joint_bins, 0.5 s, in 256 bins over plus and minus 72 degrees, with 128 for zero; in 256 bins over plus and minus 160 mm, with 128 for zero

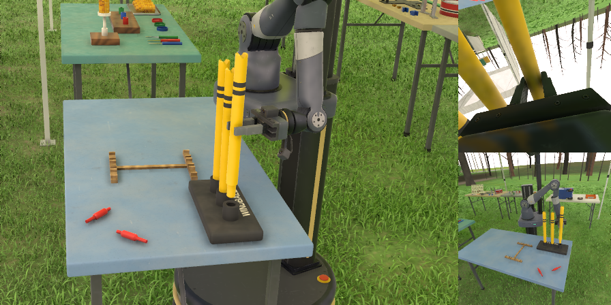R joints -78 64 100 83 -88 -16, 362 349 285, 100 -9 1, 9 100 -2, 29. Torso joints 574. Base. Camera 1207 1600 863, -51 -77 -39, -84 53 6

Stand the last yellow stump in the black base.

128 134 127 126 128 134 0 128 128 128 128
